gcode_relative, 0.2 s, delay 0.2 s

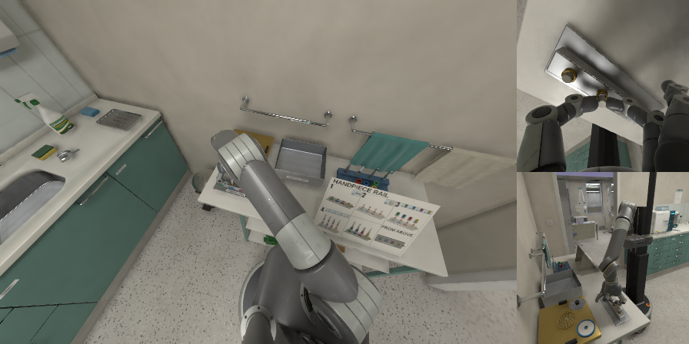R 450 490 56, -15 -12 -98, 61 -79 0, 10, tips 0 -19 157, 30 105 171, 0 14 160, -30 105 171. Base. Camera 8 181 904, 54 19 -82, 33 -95 0

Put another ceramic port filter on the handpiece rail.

G91 G1 X-0.7 Y0.3 Z-1.4 A1.9 B-2.4 C0.0 S0.0
